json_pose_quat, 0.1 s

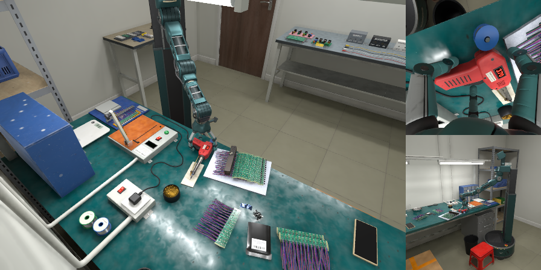R 586 81 772, 15 -3 -99, 99 -7 15, 98, tips 0 -41 152, 67 38 152, -47 27 152. Base. Camera 1396 -67 1560, -74 14 -66, 19 98 0
{"arm": {"position": [0.586, 0.081, 0.772], "rotation": [0.062, 0.729, 0.681, 0.047], "gripper": 0.098, "thumb": [0.000, -0.041, 0.152], "index": [0.067, 0.038, 0.152], "middle": [-0.047, 0.027, 0.152]}, "base": [0.000, 0.000, 0.000]}

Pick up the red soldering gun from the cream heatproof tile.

{"arm": {"middle": [-0.046, 0.027, 0.152]}}
